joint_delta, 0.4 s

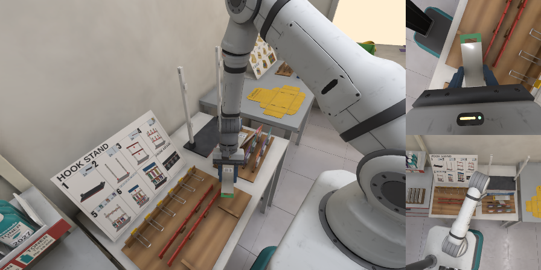R joints 15 55 119 32 24 8, 430 -49 803, -19 28 -94, 81 58 1, 44. Torso joints 607. Base. Camera 155 319 1415, 56 -53 -64, -73 -67 -8

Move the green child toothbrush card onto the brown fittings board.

R449531540492410411498 B500500500
